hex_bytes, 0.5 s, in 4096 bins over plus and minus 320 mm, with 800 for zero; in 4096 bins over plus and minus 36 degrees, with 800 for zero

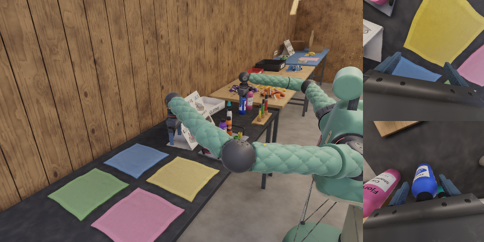R 478 668 1912, 0 100 0, -60 0 -80, 77. L -60 590 1160, 0 100 0, -32 0 -95, 110. Base. Camera 774, -2 39 92, 100 5 0

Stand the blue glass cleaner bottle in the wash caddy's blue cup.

7FE8028098008008005AA800800800800800800000800800800
